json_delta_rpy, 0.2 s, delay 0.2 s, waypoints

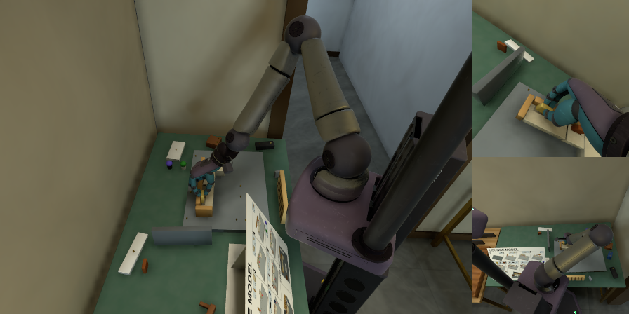R 457 69 91, -7 12 -99, 89 46 -1, 8, tips 15 35 124, 24 58 125, 6 58 125, -10 43 56, -22 41 51. Base. Camera 75 635 889, 31 -66 -68, -89 -46 4

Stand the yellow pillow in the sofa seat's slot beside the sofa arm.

{"arm": {"position": {"x": -0.5, "y": 0.0, "z": -1.6}, "rotation": {"roll": -3.2, "pitch": -1.5, "yaw": 0.0}, "grip": 0.00, "thumb": {"thumb_x": 1.0, "thumb_y": 10.7, "thumb_z": -3.2}, "index": {"index_x": -0.9, "index_y": -5.2, "index_z": -1.8}, "middle": {"middle_x": -0.6, "middle_y": -5.6, "middle_z": -2.6}, "ring": {"ring_x": -0.5, "ring_y": -1.5, "ring_z": 0.5}, "little": {"little_x": 0.5, "little_y": -0.2, "little_z": 0.1}}, "base": {"forward": -0.2, "left": -0.1, "turn_left": 0.0}}
